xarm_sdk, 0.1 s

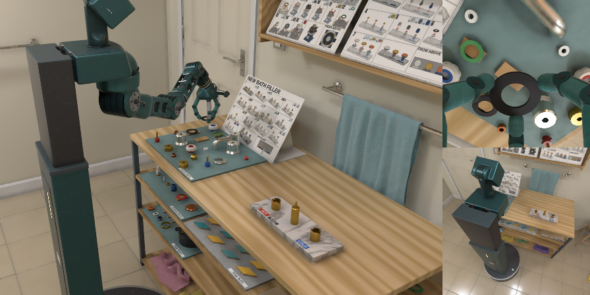R 588 374 130, 0 0 -100, -98 -21 0, 54, tips 0 -36 152, 30 17 152, -30 17 152. Base. Camera -334 -1356 899, 45 78 -42, 87 -49 1
arm.set_servo_cartesian([588.4, 374.3, 129.5, 179.9, -0.2, -77.8])
arm.set_gripper_position(309)
arm.move_thumb(0.0, -35.7, 152.4)
arm.move_index(30.2, 17.4, 152.1)
arm.move_middle(-30.2, 17.4, 152.3)
base.move(0.0, 0.0, 0.0)

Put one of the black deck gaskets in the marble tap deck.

arm.set_servo_cartesian([589.0, 372.6, 129.4, 179.9, -0.1, -77.8])
arm.set_gripper_position(224)
arm.move_thumb(0.0, -32.8, 151.3)
arm.move_index(28.6, 15.7, 151.5)
arm.move_middle(-29.1, 16.4, 151.5)
base.move(0.0, 0.0, -2.9)
